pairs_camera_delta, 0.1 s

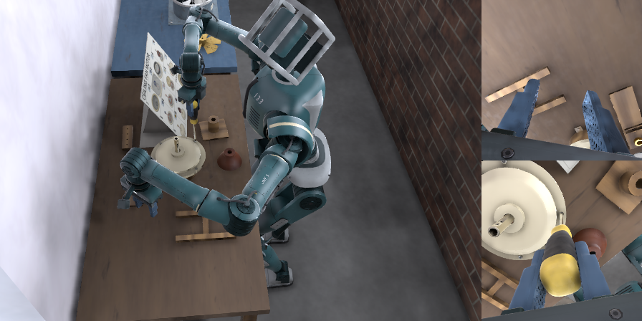R -169 -181 1598, -3 64 76, 48 -66 58, 29. L -275 138 1300, -3 64 77, -82 -45 34, 46. Base. Camera 1371, 3 -64 -76

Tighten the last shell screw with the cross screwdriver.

R: position x=-1 y=+3 z=+2 rotation rx=-1.2 ry=+18.4 rz=+21.5 grip=-29 | L: position x=+0 y=+0 z=+0 | base forward=+0 left=+0 turn_left=+0.0
